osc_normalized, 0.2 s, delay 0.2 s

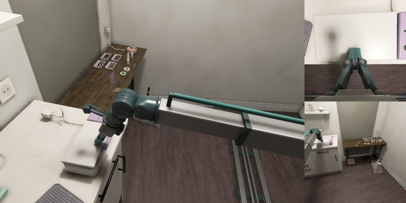R 1059 26 999, 45 1 -89, 3 -100 0, 0. Base. Camera 817 466 1598, 10 -77 -64, -98 -19 8

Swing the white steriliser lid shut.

[0.000, 0.000, 0.000, 0.000, 0.000, 0.000, 1.00, 0.000, 0.000, 0.000]
